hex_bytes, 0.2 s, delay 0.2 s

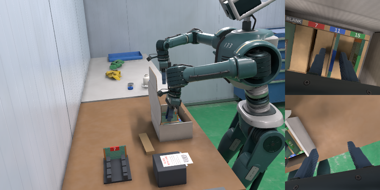R 97 490 1575, 0 100 -1, 4 1 100, 64. L 100 630 1351, -25 97 -4, -13 1 99, 30. Base. Camera 687, -2 34 94, 100 6 0

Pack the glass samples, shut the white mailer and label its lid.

8008008008008008006BC8277FF76F800800800B9B800800800
